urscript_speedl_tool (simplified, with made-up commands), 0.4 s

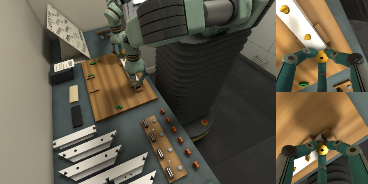R -151 544 769, -1 100 -1, 77 1 64, 20, tips 0 -18 147, 16 9 146, -16 10 146. L -49 544 521, 2 100 -1, 95 -1 31, 20, tips 0 18 146, 16 -10 147, -16 -8 147. Base. Camera 1368, -6 77 64, 100 8 0

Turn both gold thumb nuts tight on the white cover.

right: speedl(in_tool([0.002, -0.002, -0.001, 0.01, 0.04, 2.02]), a=5)
right: rq_move(246)
right: set_thumb([0.000, 0.007, -0.003])
right: set_index([-0.007, -0.005, -0.004])
right: set_middle([0.005, -0.005, -0.003])
left: speedl(in_tool([0.000, -0.002, -0.001, 0.04, -0.03, 2.05]), a=5)
left: rq_move(245)
left: set_thumb([0.000, -0.002, -0.002])
left: set_index([-0.002, 0.003, 0.000])
left: set_middle([0.008, 0.001, -0.003])
set_base([0.000, 0.000, 0.000])
